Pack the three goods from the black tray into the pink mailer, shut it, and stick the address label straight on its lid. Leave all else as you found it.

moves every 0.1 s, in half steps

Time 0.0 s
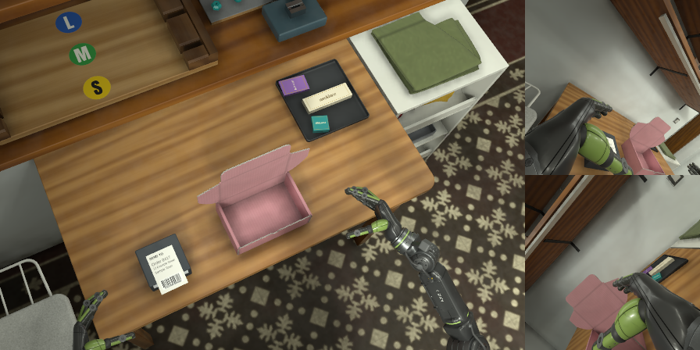C568 R578828360400506504503483599096t515488623i521606624m504606625r487607622l472604602e661867277 L435825293578512561560510421096t515512623i521394624m504394625r487393622l472396602e427806174

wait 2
Ri501500500r500489501l500498501
Ri502500500m501500500r500458494l502476507
Rm502500500r502437467l506446496
Rm502500500r503452448l507440467
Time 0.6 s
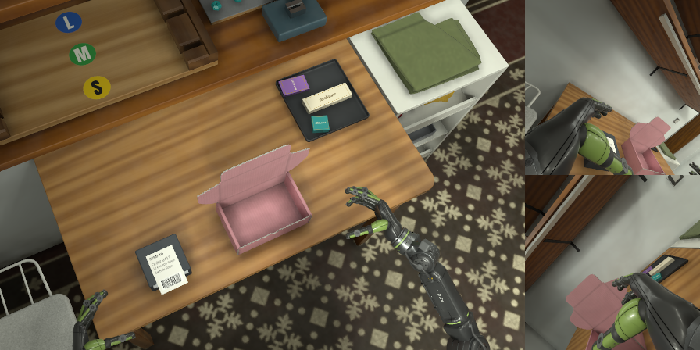C568 R578828360400506504503483599096t515488623i523605624m505606625r488560612l475574609e661867277 L435825293578512561560510421096t515512623i521394624m504394625r487393622l472396602e427806174

Ri501500500l504464455
Rl501491467
Rl500501488
Rr500500495l501500495
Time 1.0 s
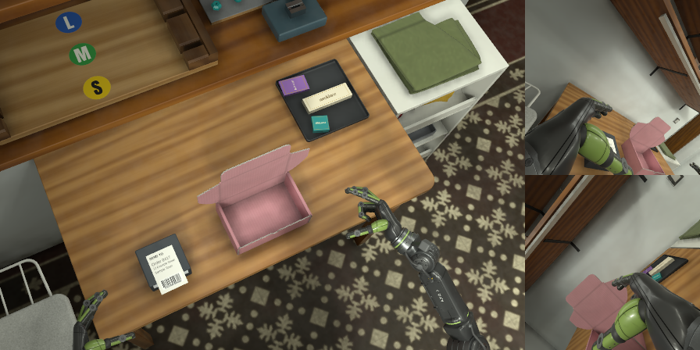C568 R578828360400506504503483599096t515488623i524605624m506606625r490540570l478538563e661867277 L435825293578512561560510421096t515512623i521394624m504394625r487393622l472396602e427806174

Rl501501496
Rr500500498l501500498 Li501500500r500511501l500502501
Rr500500499l500501499 Li502500500m501500500r500542494l502524507
Lm502500500r502563467l506554496
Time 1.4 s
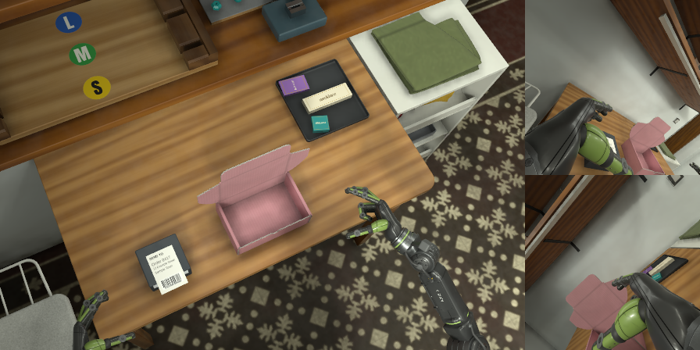C568 R578828360400506504503483599096t515488623i524605624m506606625r490540567l479539560e661867277 L435825293578512561560510421096t515512623i522395624m504394625r487412622l472404606e427806174

Lr503549448l507560467
Li501500500l504536455
Ll501509467
Lr500500496l500499488
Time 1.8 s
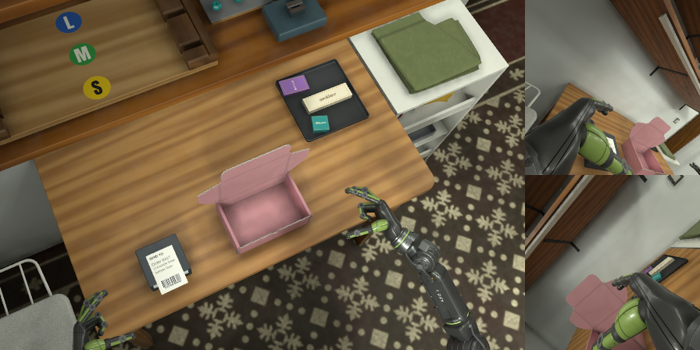C568 R578828360400506504503483599096t515488623i524605624m506606625r490540566l479539560e661867277 L435825293578512561560510421096t515512623i524395624m506394625r490461571l478462565e427806174

Lr500499495l501500495
R500498500 Ll501499496
R500494500 Lr500500498l501500498
R500488500e500488500 Lr500500499l500499499e496496501
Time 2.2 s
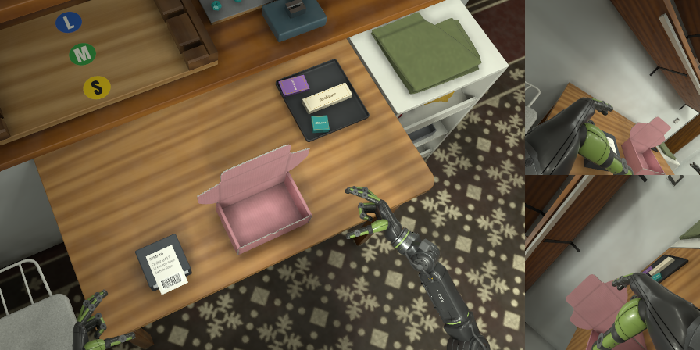C568 R578828360400506504503483599096t515488623i524605624m506606625r490540566l479539560e661866278 L435825293578512561560510421096t515512623i524395624m506394625r490460566l479461560e427806174

R501482502e500482500 Le492492502
R501476502e500476500 Le492492502
R498474501e500474500 L501502502e490492503
R500468500e500470500 Le490488503
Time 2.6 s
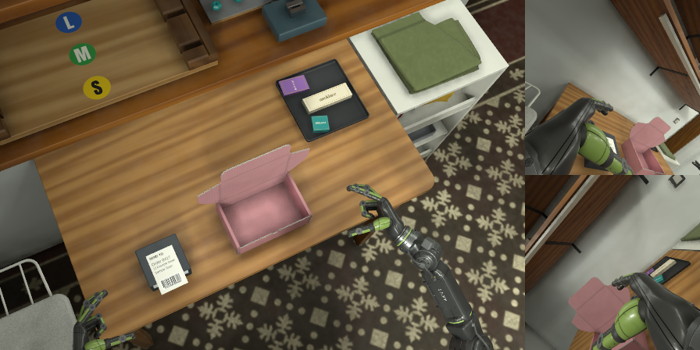C568 R578823360400506504503483599096t515488623i524605624m506606625r490540566l479539560e661861278 L435825294578512561560510421096t515512623i524395624m506394625r490460566l479461560e425804174

R500464500e500466500 L500500500e490484503
R501464502e500462500 L500502500e490484503
R500460500e500460500 Le491482505
R500458500e500460500 Le491482505
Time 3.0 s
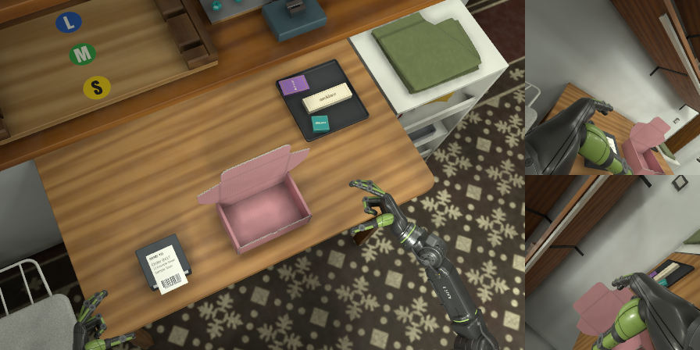C568 R578815360400506504503483599096t515488623i524605624m506606625r490540566l479539560e661853278 L435825294578512561560510421096t515512623i524395624m506394625r490460566l479461560e423801175

R500456500e500458500 Le491482505
R500456500e500458500 Le492480507
R500458500e500458500 Le492478507
R500460500e500460500 L502500499e492478509
